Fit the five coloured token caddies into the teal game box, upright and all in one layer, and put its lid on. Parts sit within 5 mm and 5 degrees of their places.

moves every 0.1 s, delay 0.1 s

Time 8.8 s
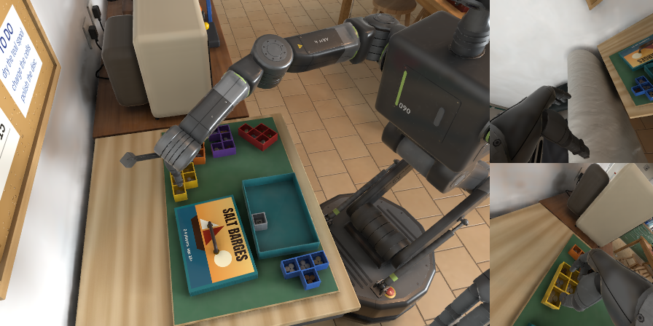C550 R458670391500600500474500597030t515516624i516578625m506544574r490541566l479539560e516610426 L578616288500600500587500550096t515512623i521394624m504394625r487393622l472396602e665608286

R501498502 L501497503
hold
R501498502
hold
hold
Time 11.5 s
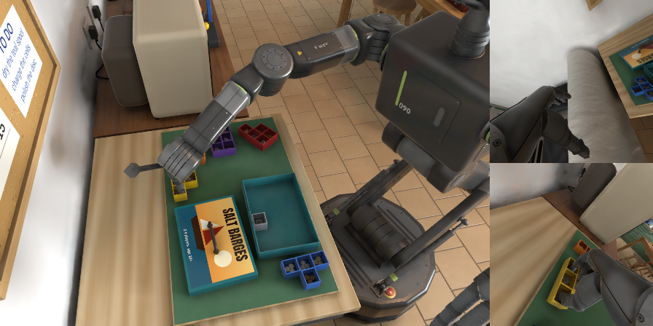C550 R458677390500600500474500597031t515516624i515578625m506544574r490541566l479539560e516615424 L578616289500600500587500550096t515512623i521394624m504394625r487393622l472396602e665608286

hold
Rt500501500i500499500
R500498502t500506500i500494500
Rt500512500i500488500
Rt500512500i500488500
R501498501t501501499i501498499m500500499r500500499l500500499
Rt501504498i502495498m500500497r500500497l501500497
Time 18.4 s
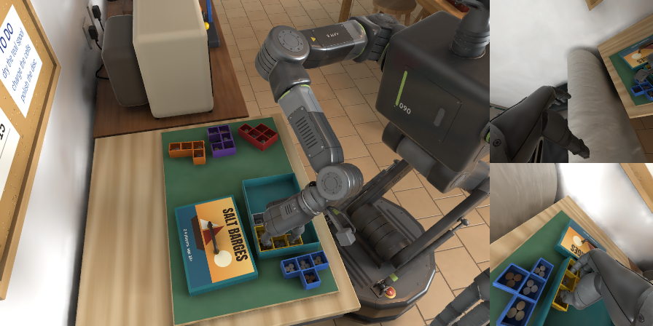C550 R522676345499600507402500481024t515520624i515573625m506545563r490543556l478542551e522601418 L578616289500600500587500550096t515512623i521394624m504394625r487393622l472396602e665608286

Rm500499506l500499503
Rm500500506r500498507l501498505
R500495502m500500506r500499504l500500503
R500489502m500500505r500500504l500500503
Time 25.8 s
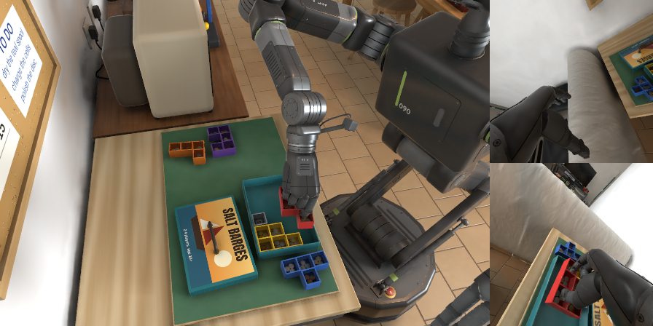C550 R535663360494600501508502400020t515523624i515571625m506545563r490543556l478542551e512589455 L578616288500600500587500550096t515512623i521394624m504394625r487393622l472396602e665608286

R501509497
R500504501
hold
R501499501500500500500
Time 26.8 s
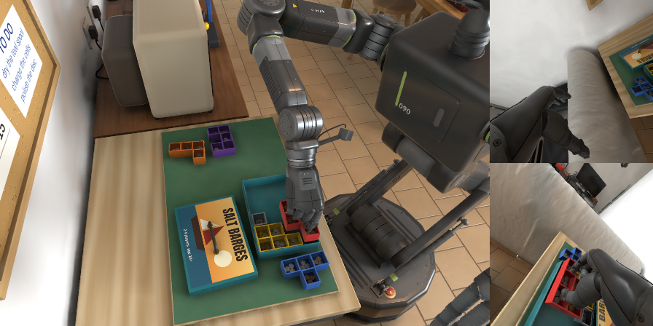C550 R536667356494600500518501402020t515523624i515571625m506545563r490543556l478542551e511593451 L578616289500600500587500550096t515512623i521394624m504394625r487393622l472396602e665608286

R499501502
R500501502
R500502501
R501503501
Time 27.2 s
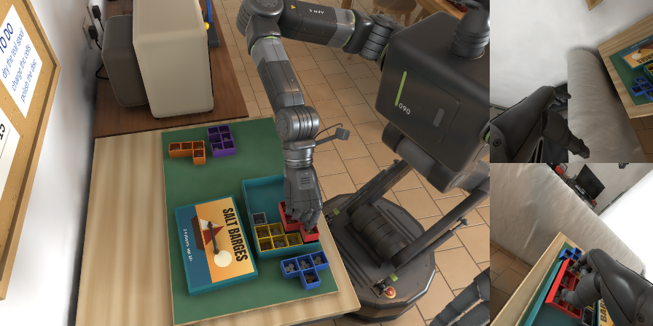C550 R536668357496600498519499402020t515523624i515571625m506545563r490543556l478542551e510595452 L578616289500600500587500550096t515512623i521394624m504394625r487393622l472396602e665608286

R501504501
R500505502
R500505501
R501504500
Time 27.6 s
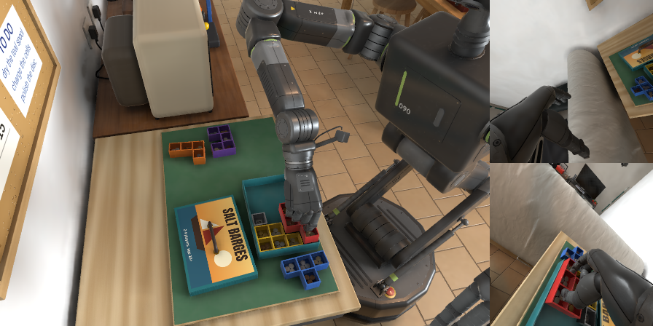C550 R536670357496600499519499402020t515523624i515571625m506545563r490543556l478542551e510596451 L578616289500600500587500550096t515512623i521394624m504394625r487393622l472396602e665608286

R502504500
R501504500
R501504500e501500495
R501504500
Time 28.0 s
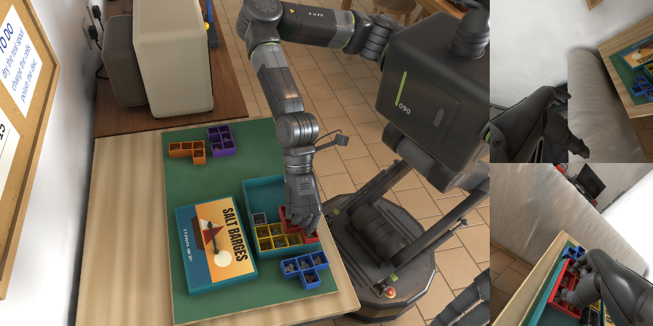C550 R536672356496600499519499402020t515523624i515571625m506545563r490543556l478542551e510597451 L578616289500600500587500550096t515512623i521394624m504394625r487393622l472396602e665608286

R501504500
R501505501
R501505501
R501505501
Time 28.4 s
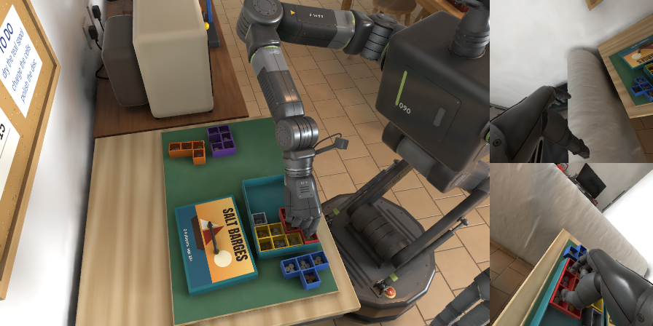C550 R536674356496600499519499402020t515523624i515570625m506545563r490543556l478542551e510597449 L578616289500600500587500550096t515512623i521394624m504394625r487393622l472396602e665608286

R501503501
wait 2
Rt500505499i501495499
R501498501t500501500i500499500
Rt500499500i500501500
Rt500499500i500501500
Rt500498500i500502500
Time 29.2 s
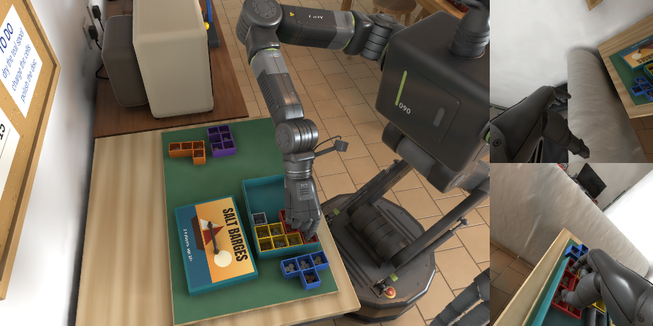C550 R536676356496600499519499402022t515521624i515571625m506545563r490543556l478542551e510598449 L578616289500600500587500550096t515512623i521394624m504394625r487393622l472396602e665608286

R500499501t500498500i500503500
Rt500495500i500506500m500499503r500499502l500499501
Rm500499507r500497504l501497503
Rm500498507r500499505l500499504
Rm500500506r500499503l500499503
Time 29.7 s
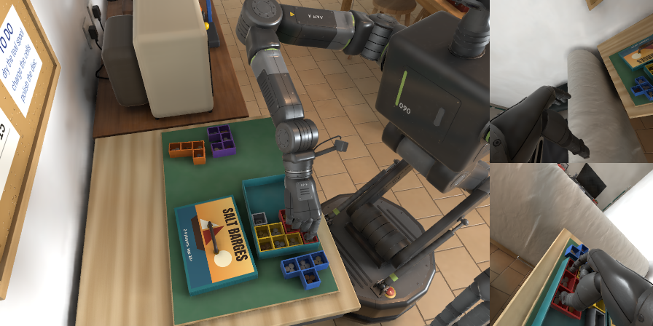C550 R536676356496600498519499402029t514516624i515578625m506544568r490541559l478540553e510598449 L578616289500600500587500550096t515512623i521394624m504394625r487393622l472396602e665608286

R500496501m500500504r500500502l501499505
R500490501m500501503r500500502
R498480503500502500500m500500502r500500502l501500504
R492470509500506500500r500500502
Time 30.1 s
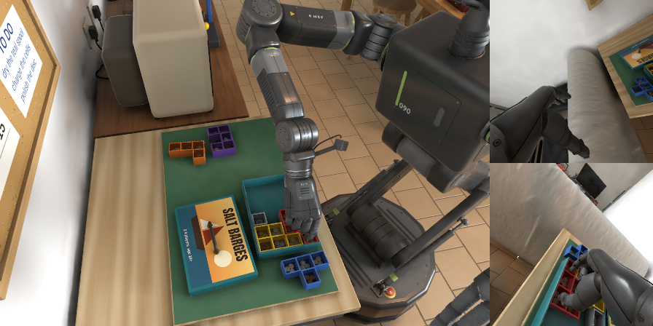C550 R536674356496600499519499402030t514515624i515578625m506544573r490541562l479539558e510596450 L578616289500600500587500550096t515512623i521394624m504394625r487393622l472396602e665608286

R482468517500511500500r500500502
R469476528500517500500r500500502e503483535
R461487535500521499500e503489538
R458495537500524499500r500499501
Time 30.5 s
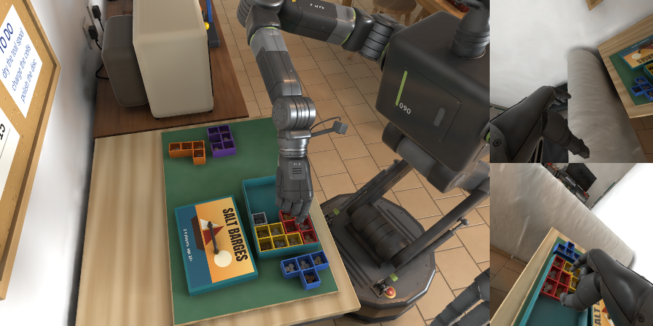C550 R529664362496600499504499400030t514515624i515578625m506543574r490541564l479539560e511591459 L578616289500600500587500550096t515512623i521394624m504394625r487393622l472396602e665608286

R459499536500525499500r500499501
R461499534500525500500
R462499534501526500500
R462499533501527500500e505499523
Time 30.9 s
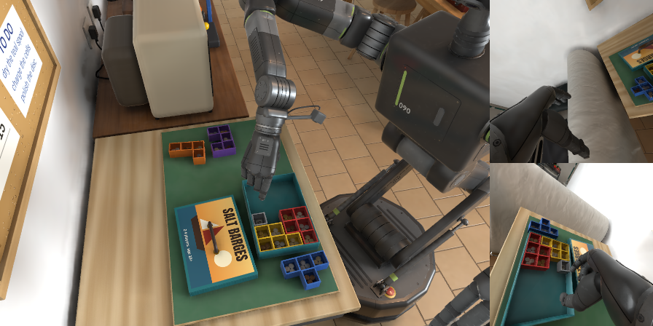C550 R510663378497600500465499406030t514515624i515578625m506543574r490540566l479539560e512591478 L578616289500600500587500550096t515512623i521394624m504394625r487393622l472396602e665608286

R463499533500527500500
R463499533500527500500
R463499533500527499500
R462499533500527500500
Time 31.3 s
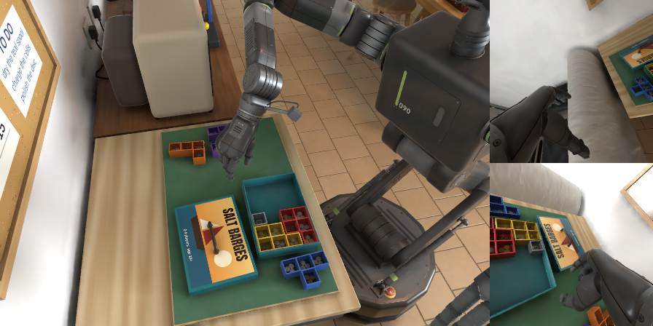C550 R494663391499600501432500426030t514515624i515578625m506543574r490540566l479539560e514592486 L578616289500600500587500550096t515512623i521394624m504394625r487393622l472396602e665608286

R461499534500527500500
R461499534500526500500e504500512
R460499535500525500500
R458500536500524500500
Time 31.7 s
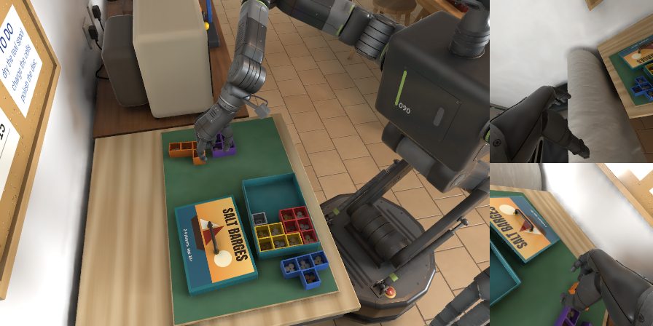C550 R478662405500600501410500457030t514515624i515578625m506543574r490540566l479539560e516593491 L578615289500600500587500550096t515512623i521394624m504394625r487393622l472396602e665608286

R460506536500522500500
R464513532500518500500e498516507
R475517523500513501500e498518504
R487517513500508501500e497512499
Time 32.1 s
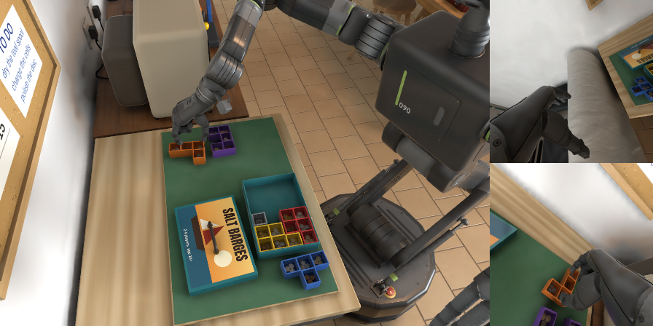C550 R463665417501600500402501482030t514515624i515578625m506543574r490540566l479539560e516597494 L578616289500600500587500550096t515512623i521394624m504394625r487393622l472396602e665608286

R496511505
R500504501
R501501500500500500500
hold
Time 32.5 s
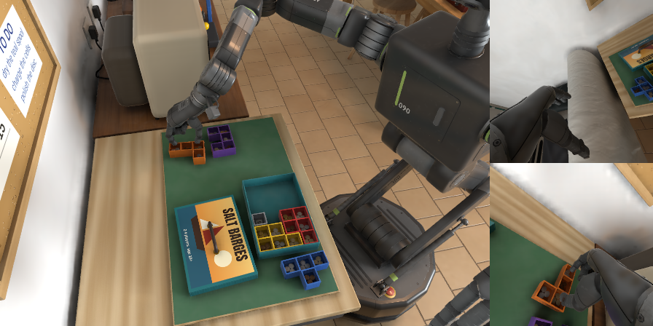C550 R460670420500600500401500489030t514515624i515578625m506543574r490540566l479539560e515600493 L578616289500600500587500550096t515512623i521394624m504394625r487393622l472396602e665608286

hold
hold
R501499501
R501500501
R501503501
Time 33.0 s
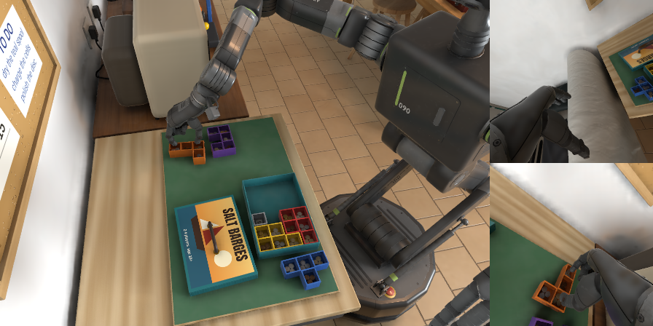C550 R460671420500600500401500489030t514515624i515578625m506543574r490540566l479539560e515600493 L578616289500600500587500550096t515512623i521394624m504394625r487393622l472396602e665608286

R501507501
R500512501
R500513501t501505500i500495500
R501511500t501511500i500489500
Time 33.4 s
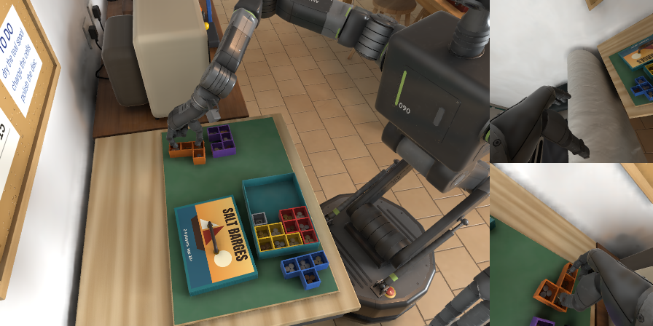C550 R460675420500600500401500489030t514516624i515578625m506543574r490540566l479539560e514602493 L578616289500600500587500550096t515512623i521394624m504394625r487393622l472396602e665608286

R501506500t500512500i500488500
Rt500501500i500498500
Rt500503499i501496499m500500498r500500498l500500498
Rt501506498i502493498m500500497r500500497
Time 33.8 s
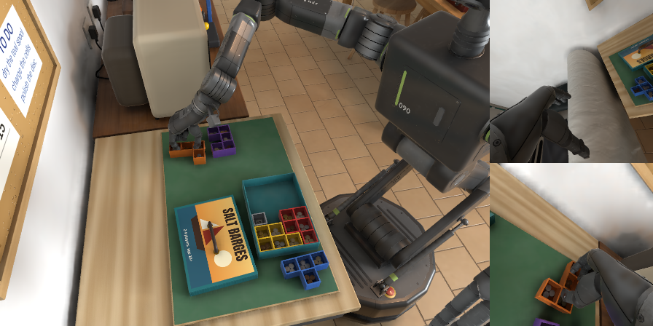C550 R460677420500600500401500489021t515522625i515572626m506543574r490540566l479539560e514603492 L578616289500600500587500550096t515512623i521394624m504394625r487393622l472396602e665608286

Ri501493498m500500497r500500497l501500497
Rt501509498i501491498m500500497r500500497
Rm500500497r500500497l501500498
Rm500500497r500500497l500500498
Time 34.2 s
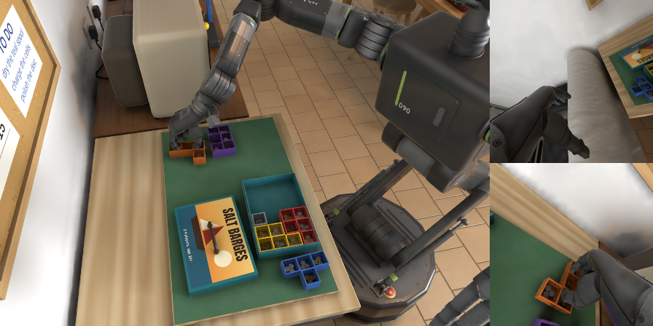C550 R460677420500600500401500489019t515523624i515570625m507543570r490540562l479539556e514603492 L578616289500600500587500550096t515512623i521394624m504394625r487393622l472396602e665608286

Rm500500497r500500497l500500498
hold
Rm500500497r500501498l500501498
hold
hold
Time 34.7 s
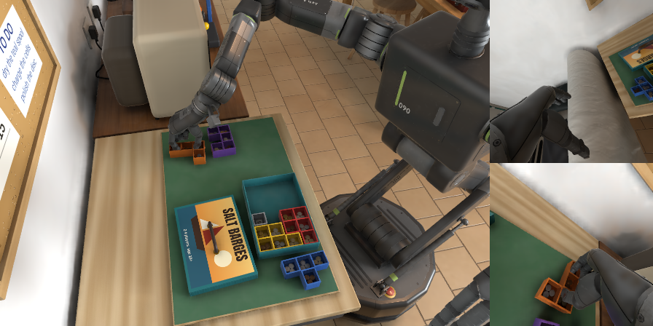C550 R460677420500600500401500489019t515523624i515570625m507544565r491540558l479540553e514603492 L578616289500600500587500550096t515512623i521394624m504394625r487393622l472396602e665608286

Rt501508499m500501498r499501498l500501498
R501500500
hold
Rr500502499l500501499
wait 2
R501493500
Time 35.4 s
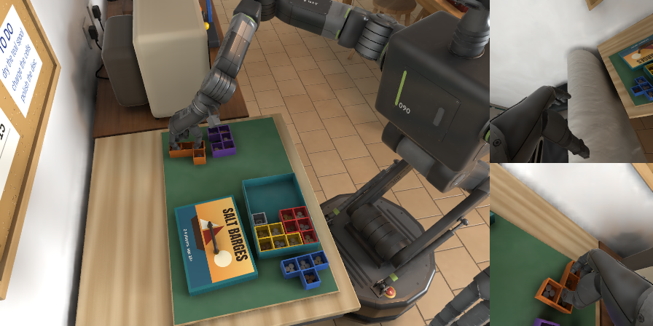C550 R460677420500600500401500489020t515523624i515570625m507545563r490543556l478542551e514603492 L578616289500600500587500550096t515512623i521394624m504394625r487393622l472396602e665608286

R501485500
R501470500500502500500
R506461498500504500500
R521463489500511500500
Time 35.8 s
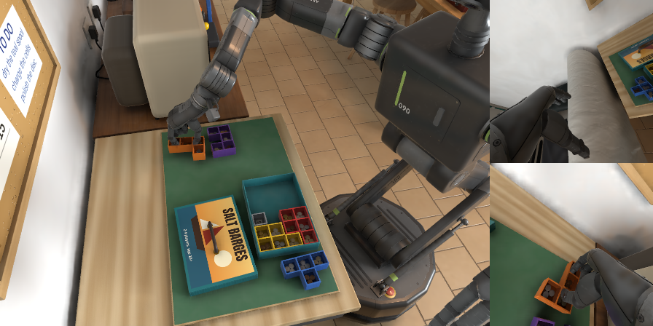C550 R461667419500600500400500492020t516523624i515570625m507545563r490543555l478542551e515599493 L578616289500600500587500550096t515512623i521394624m504394625r487393622l472396602e665608286

R537475481500518500500e497480479
R545488475500523500500
R546495475500526500500
R545499476500528499500
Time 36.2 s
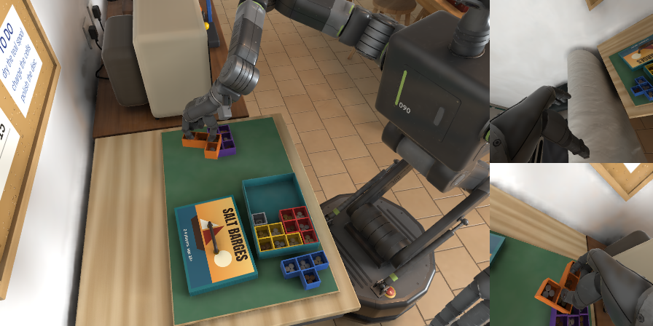C550 R475661412500600499401500517020t516523624i515570625m507545563r490543556l478542551e514593486 L578616289500600500587500550096t515512623i521394624m504394625r487393622l472396602e665608286

R543499478500528500500
R542500478500528500500
R541500479500528499500e499496449
R541500478500529499500e503492449
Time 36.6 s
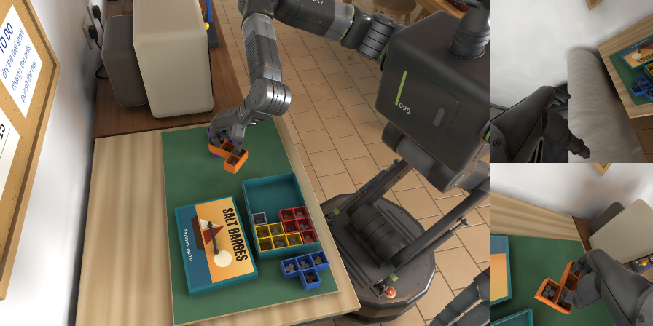C550 R494660401499600499418500557020t516523624i515570625m507545563r490543555l478542551e511590463 L578616289500600500587500550096t515512623i521394624m504394625r487393622l472396602e665608286

R541500478500529500500e508487449
R541499478500528500500e513483451
R542499478499528500500e515487452
R544500477499527500500e518487455
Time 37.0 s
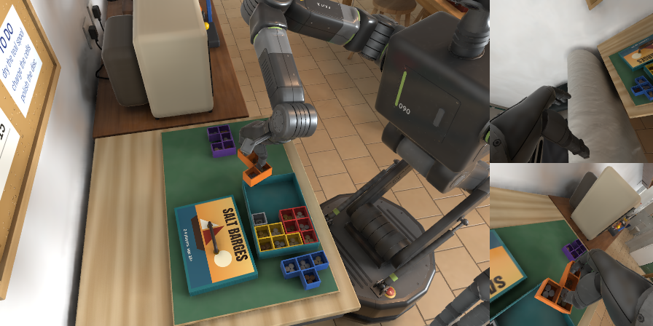C550 R511660392498600498447501585020t516523624i515570625m507545563r490543555l478542551e516584443 L578616289500600500587500550096t515512623i521394624m504394625r487393622l472396602e665608286

R545502476499526499500e518493457
R542507478500522499500e515502461
R536511481500517499500
R524514488499511500500
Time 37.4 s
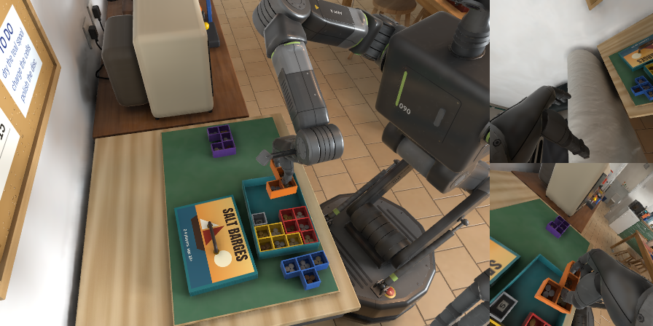C550 R526662383498600499473501596020t516523624i515570625m507545563r490543555l478542551e521583430 L578616289500600500587500550096t515512623i521394624m504394625r487393622l472396602e665608286

R512514495499506500500
R504508500
R501502501
hold
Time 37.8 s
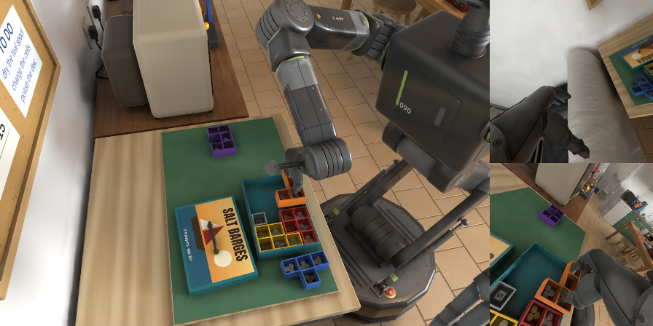C550 R531667381498600498481501598020t516523624i515570625m507545563r490543555l478542551e522587424 L578616289500600500587500550096t515512623i521394624m504394625r487393622l472396602e665607286

hold
R500499501500500499500
R498500501501500498500
R498501501501499497500
R499501501
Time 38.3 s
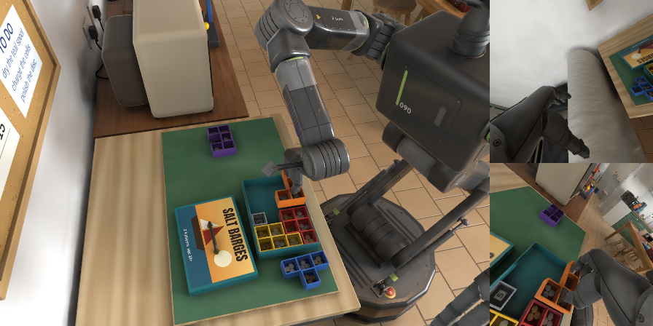C550 R530668381500600499480501598020t516523624i515570625m507545563r490543556l478542551e522588424 L578616289500600500587500550096t515512623i521394624m504394625r487393622l472396602e665607286

R500502501
R501503501
R501504501
R500504501
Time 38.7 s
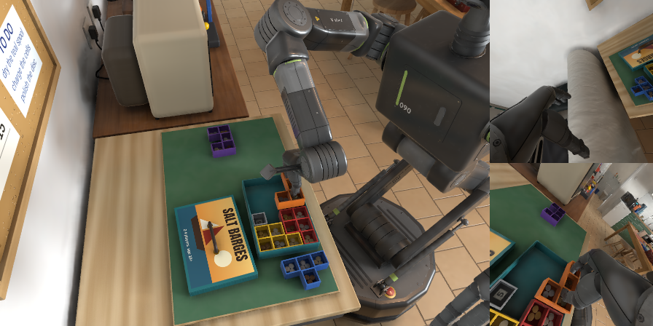C550 R531669381501600499480501598020t516523624i515570625m507545563r490543556l478542551e522589424 L578616289500600500587500550096t515512623i521394624m504394625r487393622l472396602e665607286

R500504502
R501505502
R502505501
R502504500
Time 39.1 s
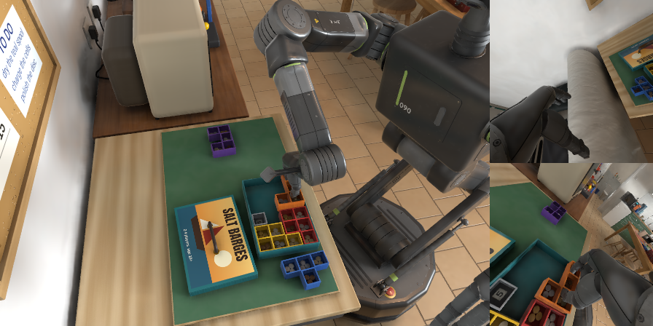C550 R531672381501600500480501598020t516523624i515570625m507545563r490543556l478542551e522590423 L578616289500600500587500550096t515512623i521394624m504394625r487393622l472396602e665607286

R502504501
R502504501
R502505501
R501505501
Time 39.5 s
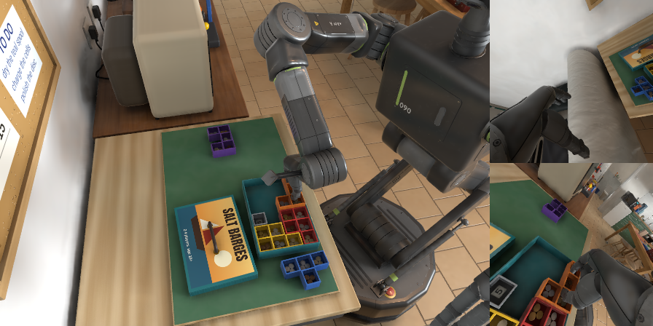C550 R531674381501600499480501598020t516523624i515570625m507545563r490543555l478542551e522591422 L578616289500600500587500550096t515512623i521394624m504394625r487393622l472396602e665607286

R501505501
R501505501
R500504501
hold
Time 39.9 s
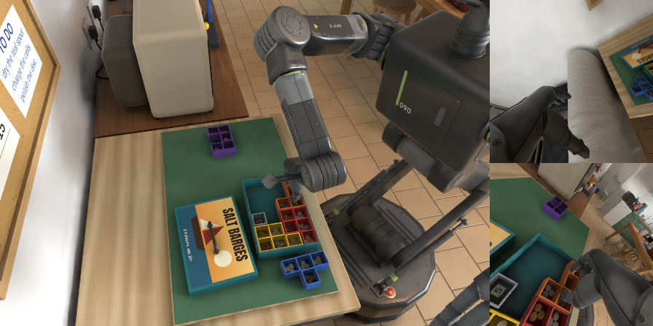C550 R531676381501600500480501598020t516523624i515570625m507545563r490543556l478542551e521593422 L578616289500600500587500550096t515512623i521394624m504394625r487393622l472396602e665607286

R500499501
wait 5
R501498501i500493499
Rt500503500i500497500
Rt500499500i501500500
Ri500501500
Rt500498500i500502500
Rt500498500i500502500
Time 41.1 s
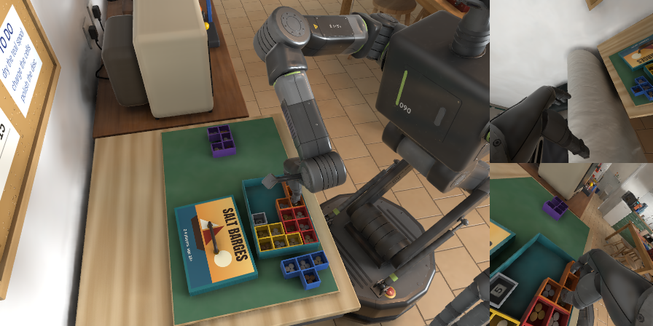C550 R532676381501600499480501598023t516521624i515573625m507545563r490543556l478542551e521593422 L578616289500600500587500550096t515512623i521394624m504394625r487393622l472396602e665607286

Rt500495500i500504500m500500501
Rt500495500i500504500m500499505r500499502l500499501
R500499502i500504500m500498507r500498506l501498505
Rm500499507r500499504l500498504
R499499502m500500506r500499506l501498506
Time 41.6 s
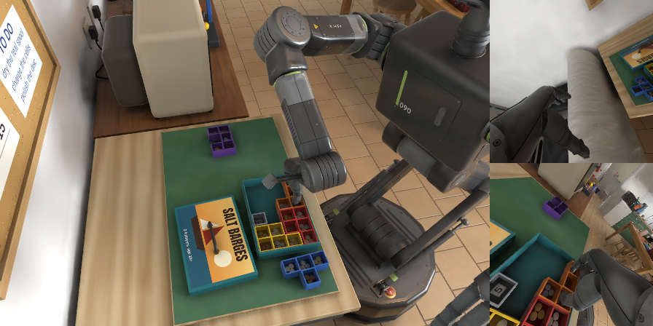C550 R532676381501600499480501598029t515516624i515577625m507543569r490541559l478540554e521592422 L578616289500600500587500550096t515512623i521394624m504394625r487393622l472396602e665607286

Rr500499505
Rr500499505l501500504
Rr500500502l500500502
Rm500500501r500500501
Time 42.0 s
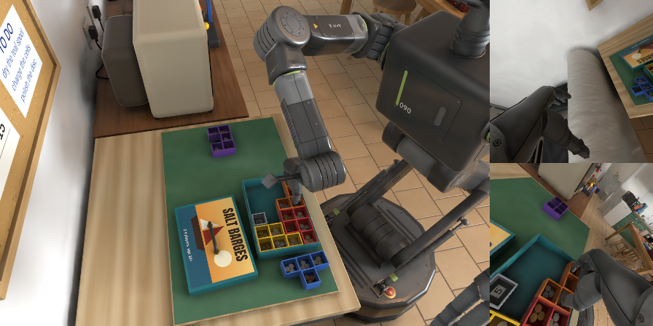C550 R531676381501600499480501598030t516516624i515578625m507543573r490540566l479539559e521592422 L578616289500600500587500550096t515512623i521394624m504394625r487393622l472396602e665607286

R501496501
R501490501
R501480499500497500500
R501472494500490500500
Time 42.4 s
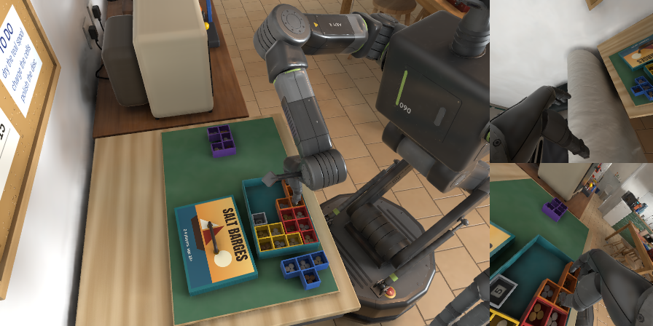C550 R531672380501600499478501598030t516516624i515578625m507543574r490540566l478539559e522590423 L578616289500600500587500550096t515512623i521394624m504394625r487393622l472396602e665607286

R502472485500481500500
R503478474500474501500
R503487468500471501500e509506482 Le500499500
R503494467500470500500e502520485
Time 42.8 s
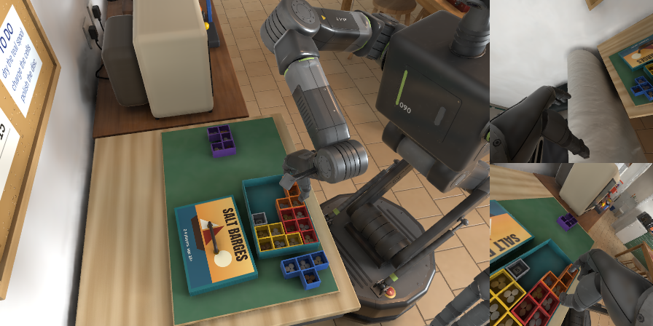C550 R532663371500600500448500585030t516516624i515578625m507543574r490540566l478539559e526587418 L578616289500600500587500550096t515512623i521394624m504394625r487393622l472396602e665607287

R502498469500469500500e497530488
R502499471500469501500e497530490
R502499472499469501500e498527492
R503499471499469500500e501514494
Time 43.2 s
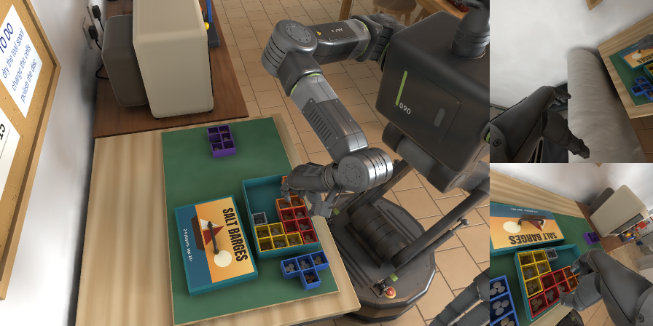C550 R533663360501600501420500560030t516516624i515578625m507543574r490540566l478539559e525596415 L578616289500600500587500550096t515512623i521394624m504394625r487393622l472396602e665607286

R503499471499469500500e503510493
R503500470499469501500e502509495
R503501469499469501500e501514495
R503503467499469500500e501515495
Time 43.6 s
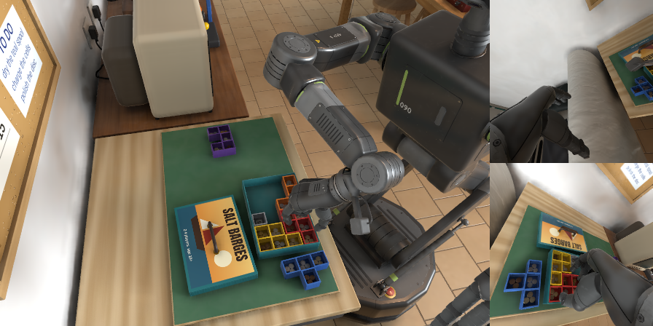C550 R534663345500600501401500514030t516516624i515578625m507543574r490540566l478539559e526603412 L578616289500600500587500550096t515512623i521394624m504394625r487393622l472396602e665607287

R503508468499471500500e501517495
R503513471499475500500e502521494
R503516479499481500500e501521496
R501515488499488500500e499519500
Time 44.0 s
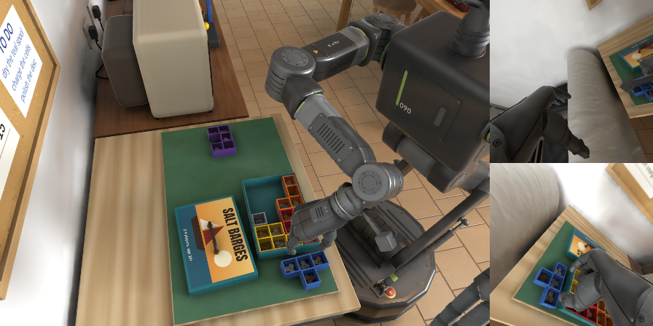C550 R535666334500600501402500482030t516516624i515578625m507543574r490540566l478539559e526608410 L578616289500600500587500550096t515512623i521394624m504394625r487393622l472396602e665607287

R501511497498494500500e498513501
R500505501
hold
R500499501
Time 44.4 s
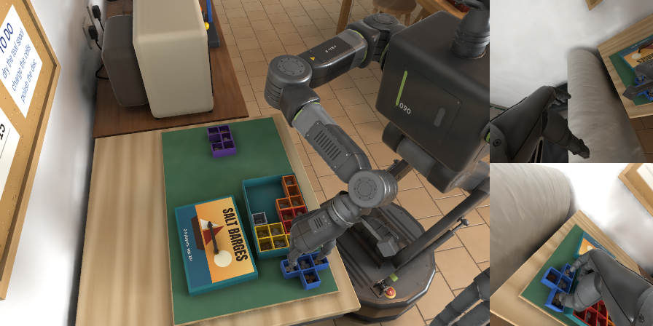C550 R535670332500600500404500474030t516516624i515578625m507543574r490540566l478539559e525614410 L578616289500600500587500550096t515512623i521394624m504394625r487393622l472396602e665607286

hold
R501500501
R501502501e502506498
R500505501e501512499
R500510501e501517499
